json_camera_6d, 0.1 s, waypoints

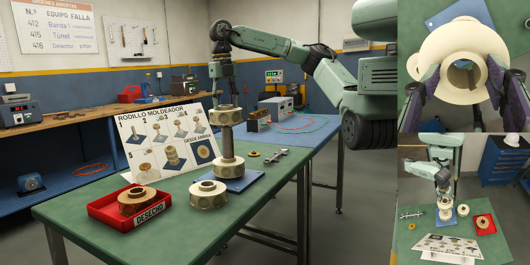R 93 -101 972, 8 97 21, 91 -16 39, 57. Base. Camera 1213, -8 -97 -22
{"arm": {"position": [0.093, -0.101, 0.972], "rotation": [-0.409, -0.162, 0.898, 0.909, -0.160, 0.385], "gripper": 0.057}, "base": [0.000, 0.000, 0.000]}

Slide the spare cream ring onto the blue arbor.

{"arm": {"position": [0.095, -0.093, 0.980], "rotation": [-0.362, -0.178, 0.915, 0.929, -0.147, 0.339], "gripper": 0.045}, "base": [0.000, 0.000, 0.000]}
